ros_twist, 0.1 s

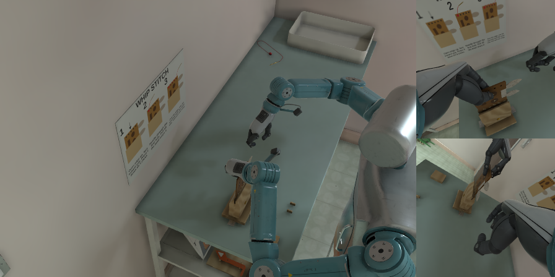R 470 -273 163, 1 -1 -100, 57 82 0, 20, tips 17 22 107, 17 71 108, 6 44 74. L 492 -85 202, -7 -45 -89, -99 14 0, 0, tips 14 -36 124, 17 -49 125, 4 -51 123. Base. Camera 333 828 1339, 20 -66 -72, -96 -28 0

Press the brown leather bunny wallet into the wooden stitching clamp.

right_twist: {linear: {x: 0.000, y: 0.000, z: 0.000}, angular: {x: 0.00, y: 0.00, z: 0.00}}
right_gripper: {position: 0.020}
right_thumb: {thumb_x: 0.000, thumb_y: 0.000, thumb_z: 0.000}
right_index: {index_x: 0.000, index_y: 0.000, index_z: 0.000}
right_middle: {middle_x: 0.000, middle_y: 0.000, middle_z: 0.000}
left_twist: {linear: {x: -0.001, y: 0.004, z: -0.021}, angular: {x: -0.04, y: -0.01, z: 0.04}}
left_gripper: {position: 0.000}
left_thumb: {thumb_x: 0.000, thumb_y: 0.000, thumb_z: 0.000}
left_index: {index_x: 0.000, index_y: 0.000, index_z: 0.000}
left_middle: {middle_x: 0.000, middle_y: 0.000, middle_z: 0.000}
cmd_vel: {linear: {x: 0.000, y: 0.000}, angular: {z: 0.00}}
